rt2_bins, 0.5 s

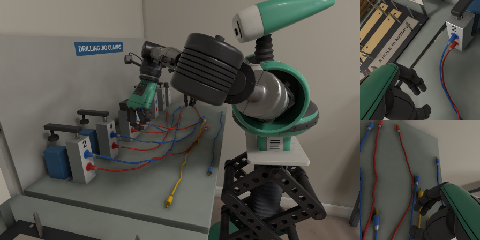R 371 -290 986, 9 15 -98, -44 -88 -18, 25, tips 15 27 124, 24 67 125, 6 66 125, -10 40 66, -22 39 60. L 415 216 1063, -4 -33 -94, -32 -89 32, 25, tips 15 -27 124, 24 -66 125, 6 -67 125, -10 -40 66, -22 -39 60. Base. Camera 138 804 1310, 24 -91 -35, -97 -25 0

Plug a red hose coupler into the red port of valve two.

0 105 137 115 115 134 56 189 128 128 128 128 128 128 128 128 128 128 128 128 128 128 128 85 85 165 137 126 60 190 128 128 128 128 128 128 128 128 128 128 128 128 128 128 128 128 128 128
